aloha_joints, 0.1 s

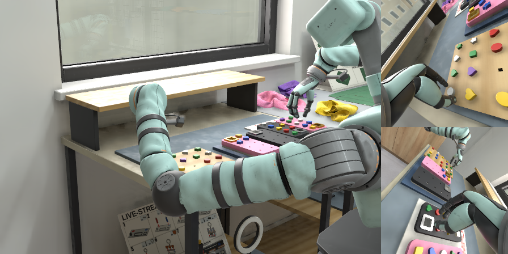R joints 124 109 -97 113 147 -65 -22, 517 -314 85, 1 2 -100, 49 87 2, 15, tips 12 25 104, 18 53 105, 3 53 106. L joints 79 45 -23 85 101 -99 18, 677 141 33, 1 -2 -100, -61 79 -2, 14, tips 13 -21 105, 13 -58 106, 5 -36 62. Torso joints 65. Base. Camera -217 1031 479, 64 -72 -28, -75 -66 0
[1.383, 0.784, -0.394, 1.484, 1.763, -1.736, 0.316, 0.17, 0.013, -0.021, 0.105, 0.013, -0.058, 0.106, 0.005, -0.036, 0.062, 2.169, 1.901, -1.690, 1.971, 2.559, -1.143, -0.386, 0.19, 0.012, 0.025, 0.104, 0.018, 0.053, 0.105, 0.003, 0.053, 0.106, 0.065, 0.000, 0.000, 0.000]

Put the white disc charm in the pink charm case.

[1.378, 0.784, -0.395, 1.490, 1.760, -1.732, 0.318, 0.14, 0.013, -0.024, 0.105, 0.013, -0.054, 0.106, 0.005, -0.036, 0.062, 2.169, 1.901, -1.690, 1.971, 2.559, -1.142, -0.386, 0.20, 0.012, 0.025, 0.104, 0.018, 0.053, 0.105, 0.003, 0.053, 0.105, 0.065, 0.000, 0.000, 0.000]
